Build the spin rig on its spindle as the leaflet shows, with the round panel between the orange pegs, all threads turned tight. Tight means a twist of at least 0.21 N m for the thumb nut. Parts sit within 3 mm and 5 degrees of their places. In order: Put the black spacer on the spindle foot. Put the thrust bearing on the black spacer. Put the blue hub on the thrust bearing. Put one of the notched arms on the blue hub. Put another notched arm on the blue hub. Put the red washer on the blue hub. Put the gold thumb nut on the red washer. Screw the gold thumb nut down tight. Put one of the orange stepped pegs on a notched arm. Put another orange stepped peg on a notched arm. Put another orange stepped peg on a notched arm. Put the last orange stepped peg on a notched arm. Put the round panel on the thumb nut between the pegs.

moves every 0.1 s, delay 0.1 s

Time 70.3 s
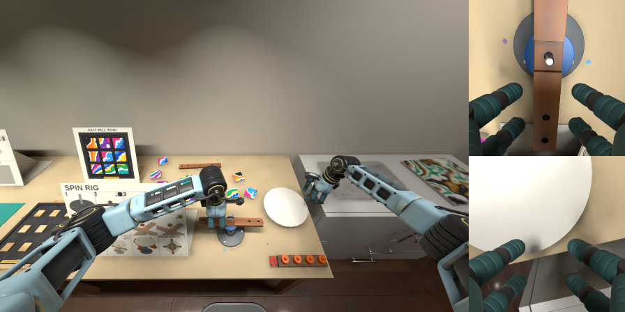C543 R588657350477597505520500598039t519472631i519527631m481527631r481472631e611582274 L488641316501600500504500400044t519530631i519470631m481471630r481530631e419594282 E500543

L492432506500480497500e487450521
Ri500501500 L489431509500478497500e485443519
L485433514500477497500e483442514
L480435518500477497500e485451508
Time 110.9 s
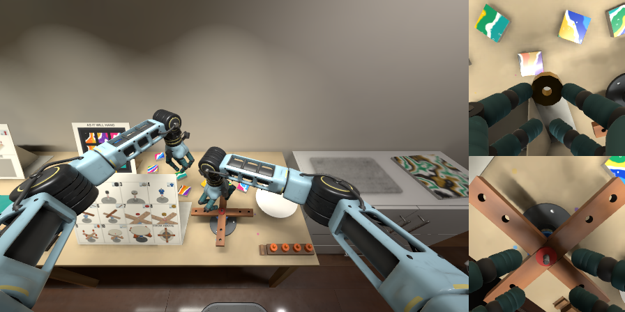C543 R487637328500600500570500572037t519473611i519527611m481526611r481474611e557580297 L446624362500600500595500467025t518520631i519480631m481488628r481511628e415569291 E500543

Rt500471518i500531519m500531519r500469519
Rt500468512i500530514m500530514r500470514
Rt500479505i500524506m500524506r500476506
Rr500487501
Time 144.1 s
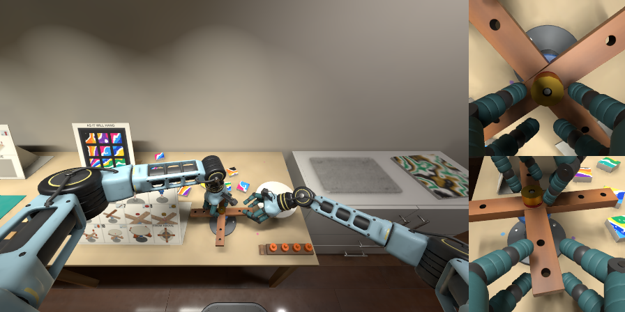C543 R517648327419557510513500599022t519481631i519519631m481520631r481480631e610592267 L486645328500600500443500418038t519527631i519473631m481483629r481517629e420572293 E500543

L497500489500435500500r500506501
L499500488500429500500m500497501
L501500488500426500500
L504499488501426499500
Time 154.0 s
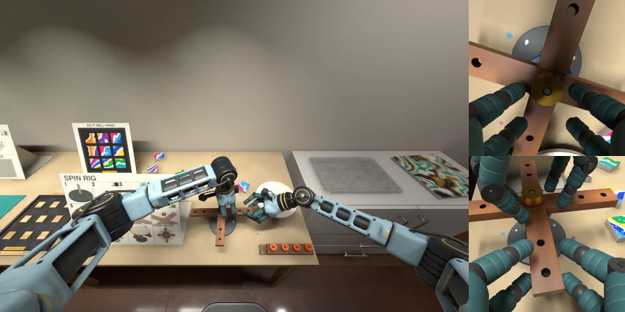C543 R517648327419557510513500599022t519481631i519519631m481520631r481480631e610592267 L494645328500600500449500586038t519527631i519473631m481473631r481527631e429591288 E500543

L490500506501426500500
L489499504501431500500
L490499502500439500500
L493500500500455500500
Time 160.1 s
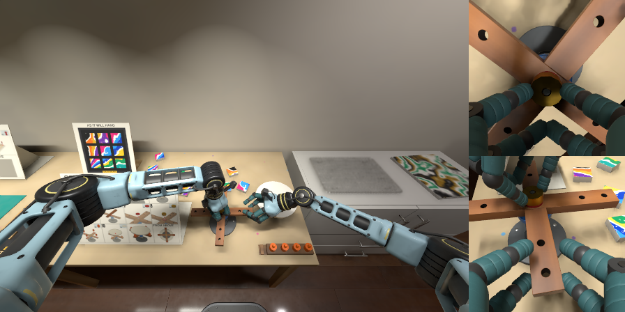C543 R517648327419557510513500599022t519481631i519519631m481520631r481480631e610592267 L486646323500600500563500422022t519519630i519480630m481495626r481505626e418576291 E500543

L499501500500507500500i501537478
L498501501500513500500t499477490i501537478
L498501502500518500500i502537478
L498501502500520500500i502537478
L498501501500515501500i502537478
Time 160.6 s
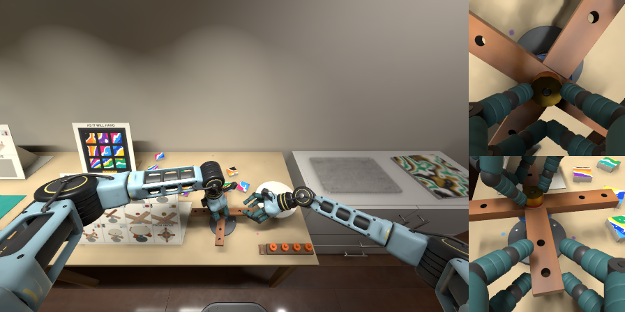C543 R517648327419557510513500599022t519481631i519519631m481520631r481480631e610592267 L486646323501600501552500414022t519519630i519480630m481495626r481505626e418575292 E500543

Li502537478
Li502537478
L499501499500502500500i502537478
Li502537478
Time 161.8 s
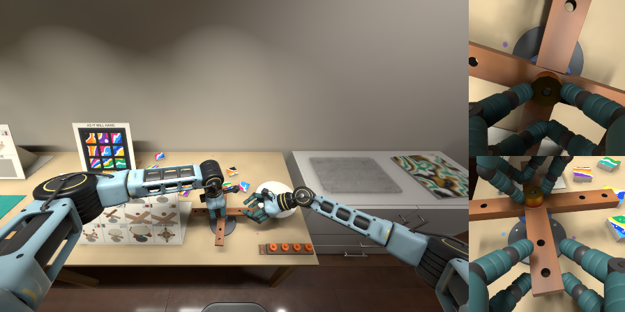C543 R517648327419557510513501599022t519481631i519519631m481520631r481480631e610592267 L485646325500600500527500404023t519519630i519480630m481495626r481505626e418574292 E500543

L499500500500507500500i502537478
Li503537478
Li503537478
Li503537478
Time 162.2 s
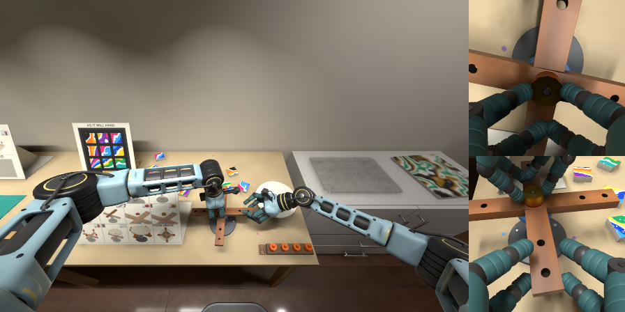C543 R517648327419557510513501599022t519481631i519519631m481520631r481480631e610592267 L485646325500600500520500402023t520519630i519480630m481495626r481505626e418574292 E500543

L499501499500502500500i503538478
L499501500500508500500i503538478
L499501501500515500500i503538478
L499500502500520500500i503538478
L499500503500521500500i503538478
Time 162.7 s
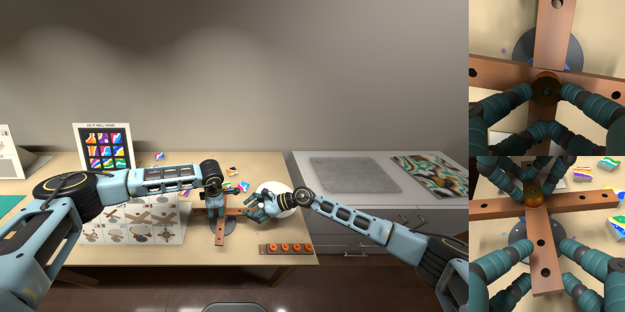C543 R517648327419557510513501599022t519481631i519519631m481520631r481480631e610592267 L485646325500600500509500400023t520519630i519480630m481495626r481505626e418574292 E500543

L500501502500516500500i503538478
Li503538478
L502500499i503537478
Li503536478
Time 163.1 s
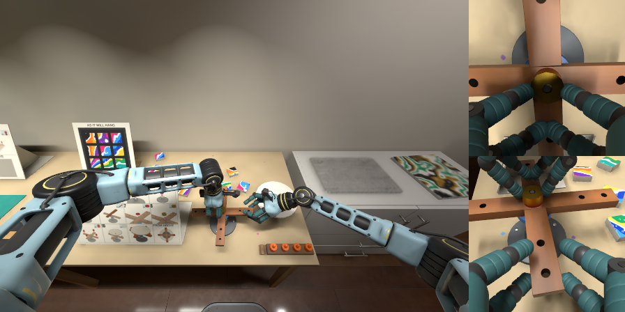C543 R517648327419557510513501599022t519481631i519519631m481520631r481480631e611592267 L485646326500600500496500400022t519519630i519481630m481495626r481505626e418573292 E500543

Li503536478
L502500499500501500500i503536478
Li503536478
Li503536478
L502500499500504500500i503536478
L502500500500511500500i503536478
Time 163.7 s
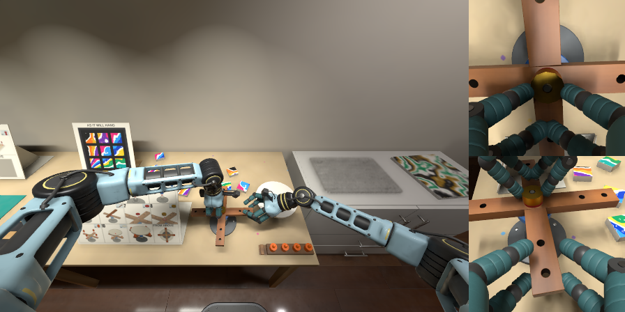C543 R517648327419557510513500599022t519481631i519519631m481520631r481480631e611592267 L485646326500600500495500400022t519519630i519481630m481495626r481505626e418573292 E500543

L502500501500517500500i503536478
L503500502500521500500i503536478
L503500501500518500500i503536478
L504500500500513500500i503536479
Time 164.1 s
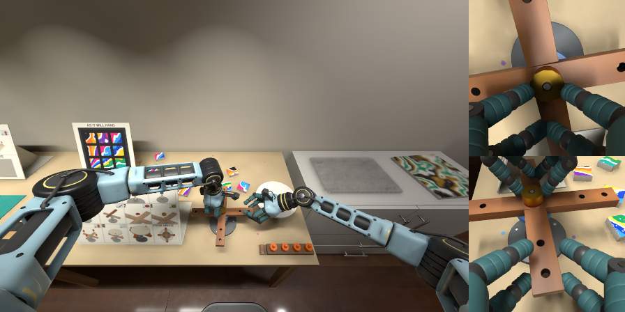C543 R517648327419558510513500599022t519481631i519519631m481520631r481480631e611592267 L484646327500600500479500402020t518518630i519483629m481495626r481505626e419573292 E500543

Li503534480
Li503533480
Li503533480
Li503533480
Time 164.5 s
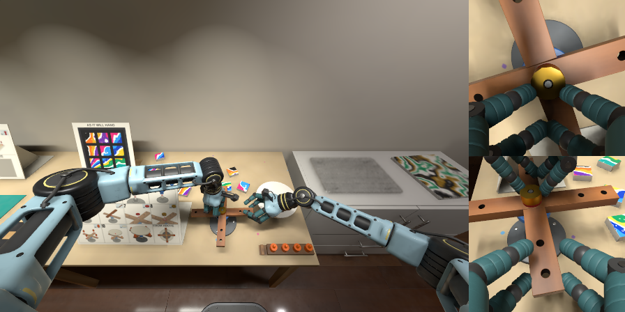C543 R517648327419558510513500599022t519481631i519519631m481520631r481480631e611592267 L484646327500600500471500404018t518518630i519484629m481495626r481505626e419572292 E500543

Rt500494500i500506500m500469482r500532482 Lt500483493i502526487m500516491r500485491
Rt500489500i500511500m500474485r500527485 Lt500494498i501509496m500505497r500495497
Rm500476486r500525486 Lt500501500i500499500m500499500r500501500
Rm500478487r500524487 Lt500503500i500497500m500497500r500503500
Rm500479489r500522489 Lt500504500i500496500m500496500r500504500
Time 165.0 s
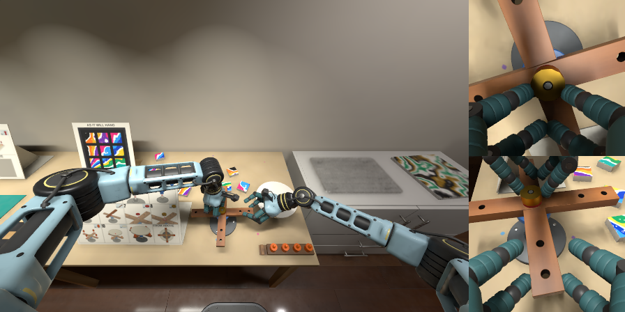C543 R517648327419557510513500599042t519471631i519528631m481520630r481480630e611592267 L485646327500600500471500404024t518520630i519480629m481493626r481507626e419572292 E500543

Rm500480490r500520490 Lt501510500i500491501m500484503r500515503
Rm500482491r500518491 Lt501511501i500489501m500483504r500517504
Rm500483493r500517493 Lt501505501i500493501m500484504r500516504
Rm500485494r500516494 Li500498501
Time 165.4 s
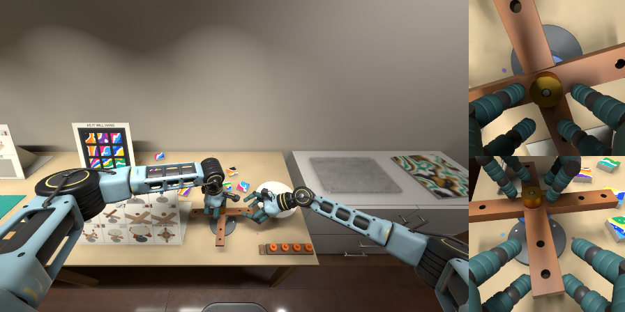C543 R516648327419557510513500599044t519470631i519530631m481520629r481479629e610592267 L485646327500600500470500404043t518530631i519471630m481479629r481521629e419572293 E500543

Rm500487495r500514495 Lt500498500m500494501r500506501
Rm500488496r500513496
Rm500490497r500511497
Rm500491497r500509497
Rm500493498r500508498
R500498499m500495499r500506499
R500490499m500496499r500505499
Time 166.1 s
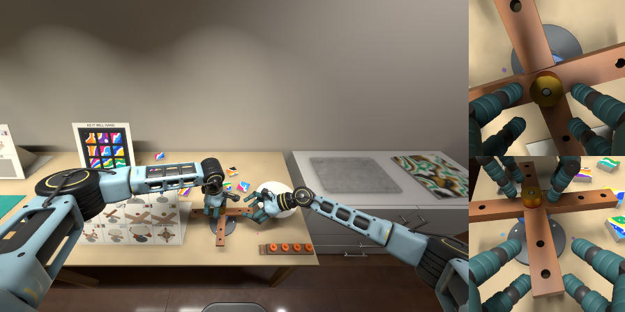C543 R517648327419557510513500599044t519470631i519530631m481521629r481479629e610592267 L485646327500600500471500404043t519529631i519471631m481472631r481528631e419572293 E500543

R502482496500500499500m500498500r500503500 L499498499
R511480484500499494500m500499500r500502500 L499490499
R522483469499498489500m500501500r500501500 L499479499500499500500
R531493456498498485500m500503501r500497501 L500462499500496499500
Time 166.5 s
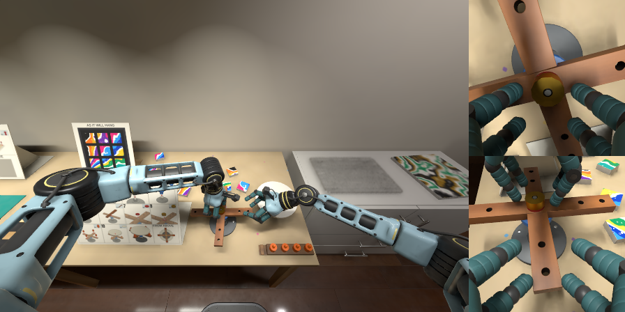C543 R518643324421560510513500599044t519470631i519530631m481522630r481479630e613590266 L485645327500600500470500404042t519529631i519471631m481472631r481528631e419572292 E500543

R536503449498497483500m500507501r500492501 L499447499499492498500
R537515447497497482500m500507501r500492501 L496438502499487496500
R535524450497496482500r500494501 L493436505499482494500
R529528458497497484500m500503501 L488437510499478493500
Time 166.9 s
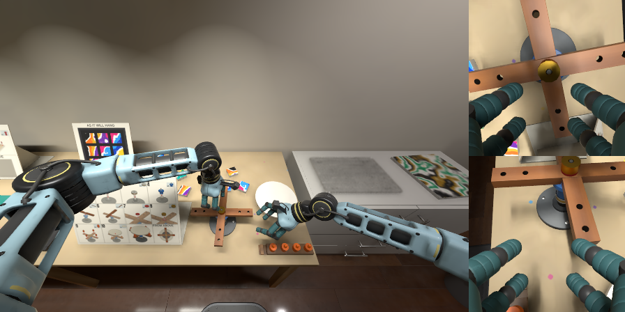C543 R530645310433574508510499599044t519470631i519530631m481528631r481473631e621580259 L485629328503600500480501402042t519529631i519471631m481472631r481528631e416566293 E500543

R521528467498497486500 L483439515499476492500
R513520479r500499500 L477444522499476492500
R506511489499499495500 L471450528500476492500
R502504495 L465460534500476492500
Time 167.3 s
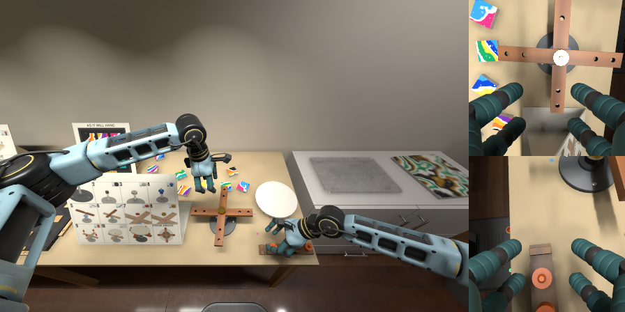C543 R538653300443582505507499600044t519470631i519530631m481530631r481471631e625577255 L479610333511599501506501400042t519529631i519471631m481472631r481528631e410560291 E500543

L460469539501476492500
L457482542502476493500
L456494544503476493500
L456506544503475493500
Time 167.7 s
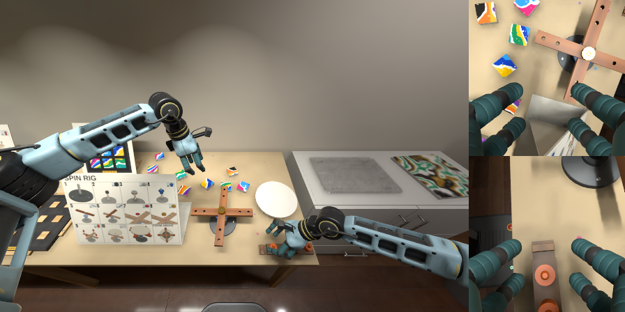C543 R538654299444583504507500600044t519470631i519530631m481530631r481470631e625577254 L467600346519598506532500405042t519529631i519471631m481472631r481528631e405557287 E500543

L457517543504475493500
L460529539504475494500
L464537535505476494500
L471540528505479495500
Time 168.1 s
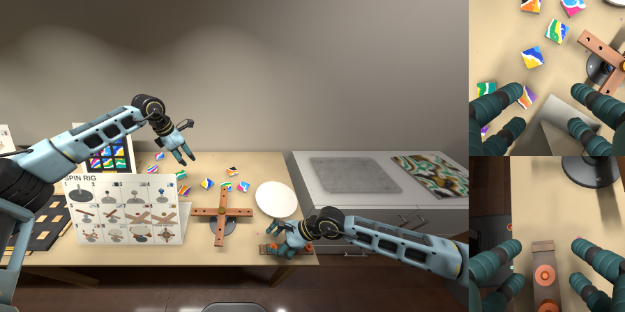C543 R538654299444583504507500600044t519470631i519530631m481530631r481470631e625577254 L452607361524596516559499420042t519529631i519471631m481472631r481528631e402560285 E500543

L479537520505483496500
R500500499 L487526511504488498500
L494514505
hold
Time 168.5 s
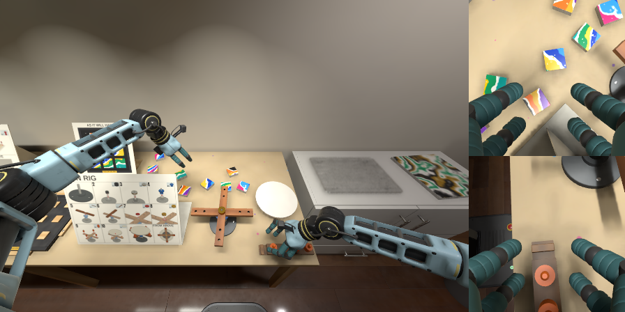C543 R538654299444583504507500600044t519470631i519530631m481530631r481470631e625577254 L447617367524594524571500430042t519529631i519471631m481472631r481528631e401564284 E500543

hold
hold
hold
R498511498t500502500i500496499m500496499r500504499
R496523497t500507499i500489498m500489498r500511498
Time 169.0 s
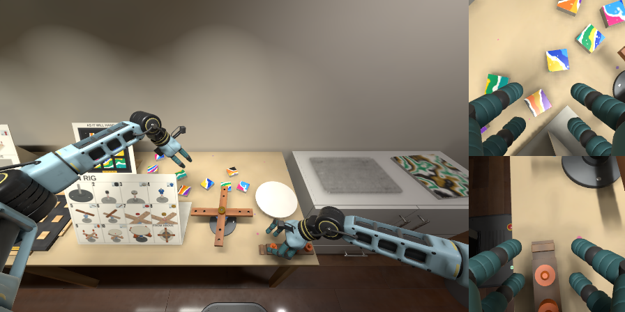C543 R538654299444583504507500600044t519470631i519530631m481530631r481470631e625578254 L447617367524594525572500430042t519529631i519471631m481472631r481528631e401564284 E500543

R497530497t500503499i500495499m500495499r500505499
R498528498t500500501i500502501m500502501r500498501
R500520499t500498501i500505501m500505501
hold
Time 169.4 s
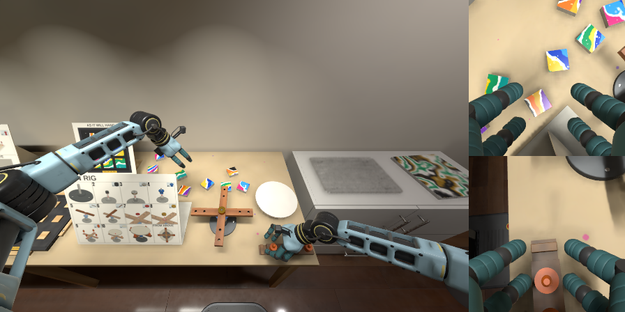C543 R537662299444583504507500600037t519473631i519525631m481525631r481475630e622582256 L447617367524594525572500430042t519529631i519471631m481472631r481528631e401564283 E500543

R500504499
hold
hold
Rm500492500r500508500
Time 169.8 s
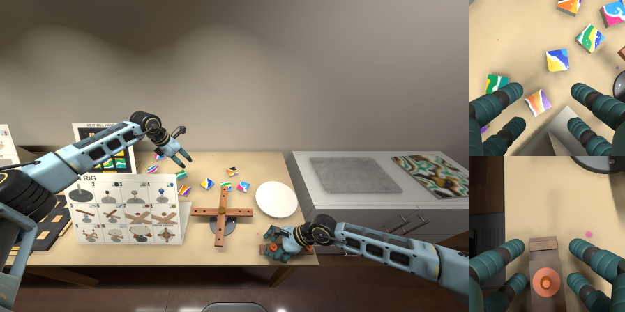C543 R537664299444583504507500600040t519472631i519528631m481528631r481472631e622583256 L447617367524594525572500430042t519529631i519471631m481472631r481528631e401564284 E500543

Rm500494502r500506502
Rm500494502r500506502
Rm500493501r500508501
Rm500490499r500510499
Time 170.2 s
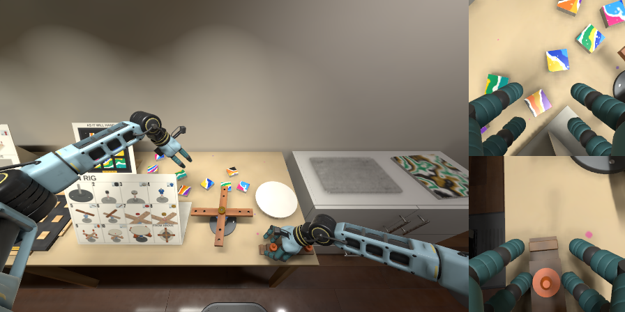C543 R537664299444583504507500600040t519472631i519528631m481521633r481480633e622583256 L447617367524594525572500430042t519529631i519471631m481472631r481528631e401564284 E500543

Rm500490499r500511498
Rm500489498r500512497
hold
hold
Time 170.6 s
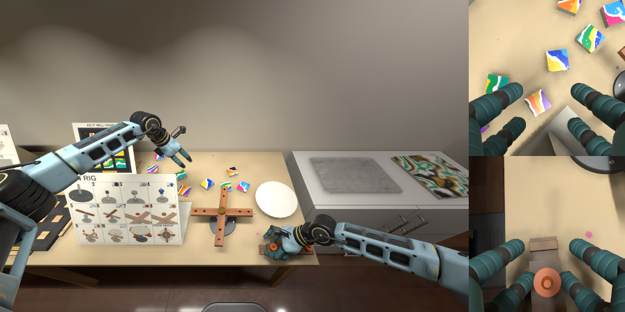C543 R537664299444583504507500600040t519472631i519528631m481519634r481482633e622583256 L447617367524594525572500430042t519529631i519471631m481472631r481528631e401564284 E500543

R500492499
R500482499
R498466500m500489497
R494452502500499500500
R484444507500498500500
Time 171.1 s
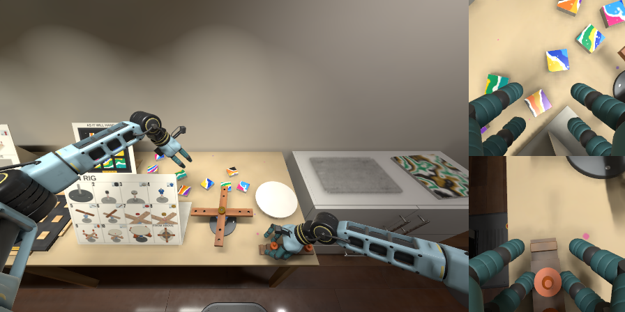C543 R537660299444583504507500600040t519472631i519528631m481519634r481482633e623581255 L447617367524594525572500430042t519529631i519471631m481472631r481528631e401564283 E500543

R473444513
R460452520500497500500e484505533
R450461524e474512543
R443472526500497500500
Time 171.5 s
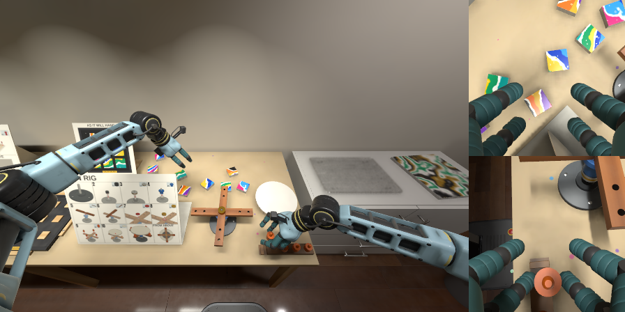C543 R530642303444583503505500600040t519472631i519528631m481519634r481482633e622579260 L447617367524594525572500430042t519529631i519471631m481472631r481528631e401564284 E500543

R439479526
R436486525500498500500
R435491524501498501500
R434495523501498501500
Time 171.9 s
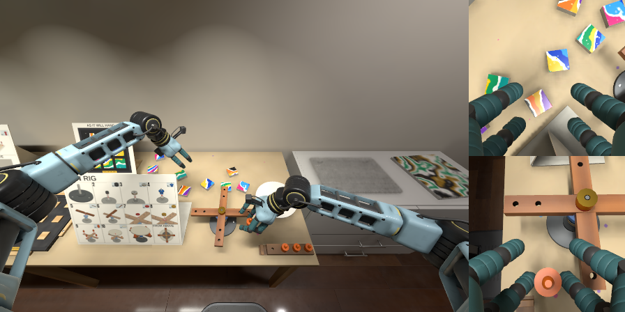C543 R509635312445583501502501600040t519472631i519528631m481519634r481482633e605586278 L447618367524594525572500430042t519529631i519471631m481472631r481528631e401564283 E500543

R433498521501498501500
R432501520501498500500
R432504518501498500500
R432505515
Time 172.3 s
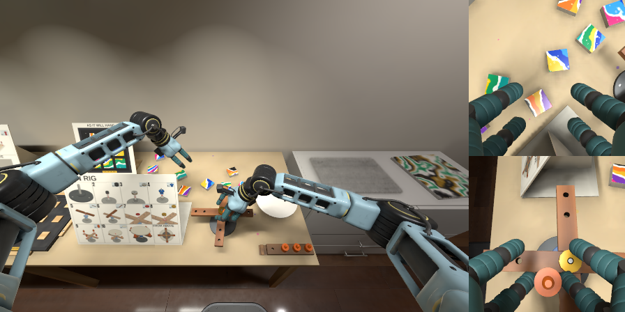C543 R487634319444583499499501600040t519472631i519528631m481519634r481482633e585589289 L447618367524594525572500430042t519529631i519471631m481472631r481528631e401564283 E500543

R434506513
R441506510
R452506507
R469504504
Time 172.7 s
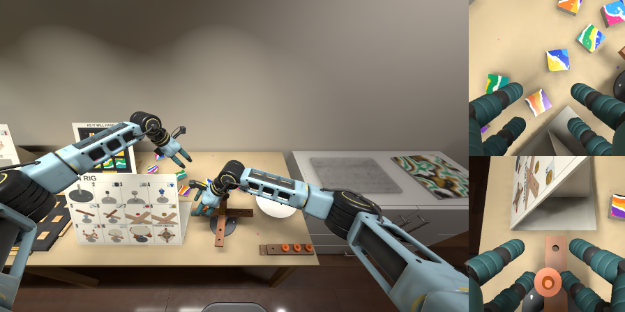C543 R468636323445583498498501600040t519472631i519528631m481519634r481482633e569589293 L447618367524594525572500430042t519529631i519471631m481472631r481528631e402564283 E500543

hold
R496501500
hold
hold
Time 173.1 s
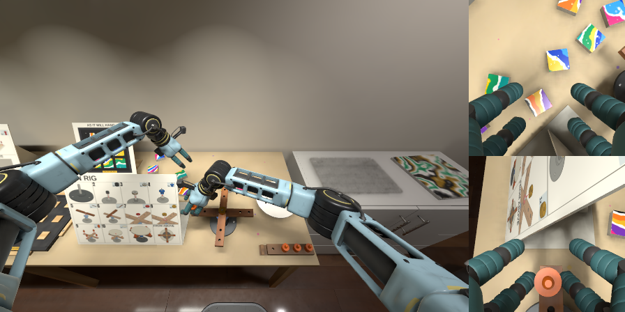C543 R460637324445583499498500600040t519472631i519528631m481519634r481482633e561589293 L447618367524594525572500430042t519529631i519471631m481472631r481528631e402564283 E500543

hold
hold
hold
R503500499
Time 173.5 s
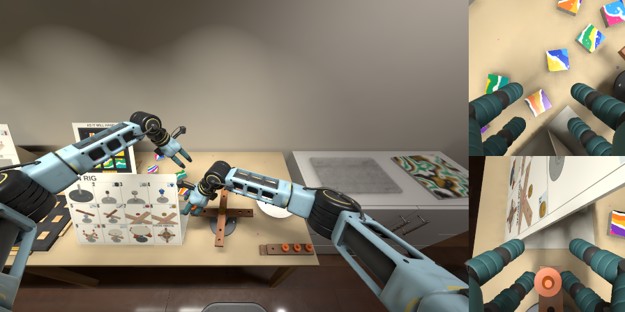C543 R460637324444583499499500600040t519472631i519528631m481519634r481482633e561589293 L447618367524594525572500430042t519529631i519471631m481472631r481528631e402564283 E500543

hold
hold
hold
R501499499
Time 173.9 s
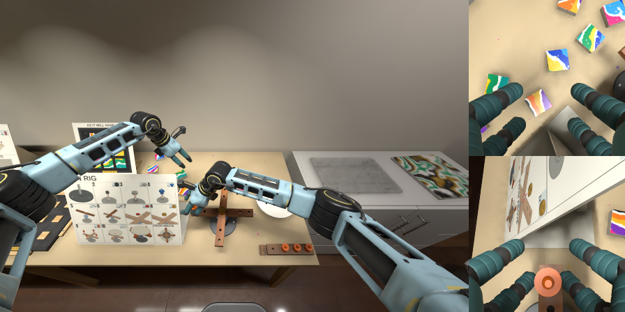C543 R460638324444583499499500600040t519472631i519528631m481519634r481482633e561589293 L447618367524594525572500430042t519529631i519471631m481472631r481528631e402564283 E500543

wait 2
R501499501
R501499502
R501500502
R501502501
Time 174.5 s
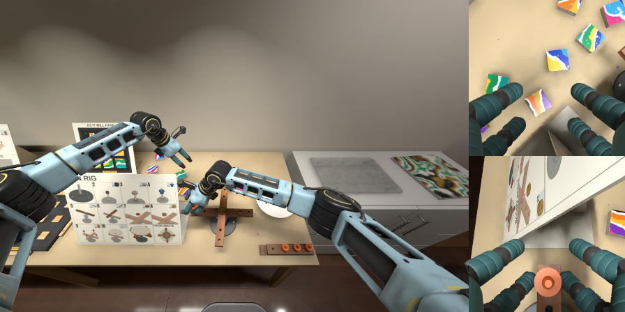C543 R460638325444583499498500600040t519472631i519528631m481519634r481482633e561589293 L447618367524594525572500430042t519529631i519471631m481472631r481528631e402564283 E500543

R501505500
R502507499
R502508499
R501509498
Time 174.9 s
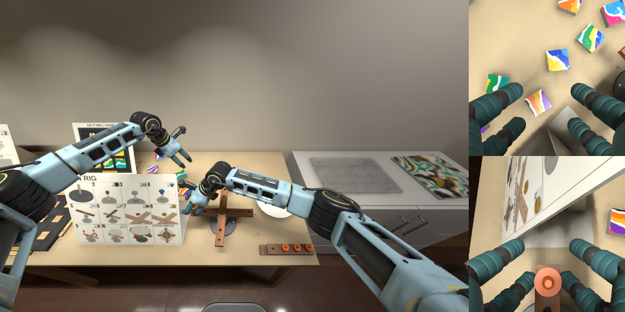C543 R461640325444583499499500600040t519472631i519528631m481519634r481482633e561589293 L447618367524594525572500430042t519529631i519471631m481472631r481528631e402564283 E500543

R501510499
R501511499
R501508499
hold
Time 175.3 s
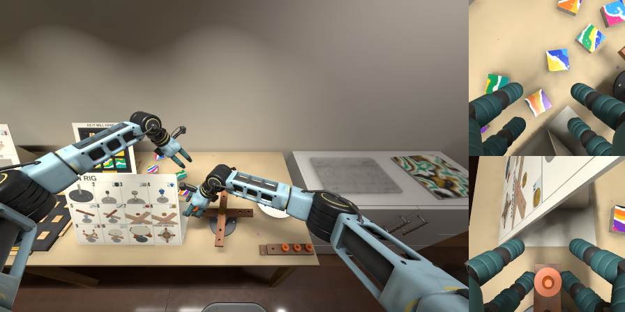C543 R461643325444583499499500600040t519472631i519528631m481519634r481482633e560590292 L447618367524594525572500430042t519529631i519471631m481472631r481528631e402564283 E500543

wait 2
Rm500492498r500508498
Rm500497499r500503499
Rt500499500i500501500m500501500r500499500
Rt500496500i500504500m500503500r500497500
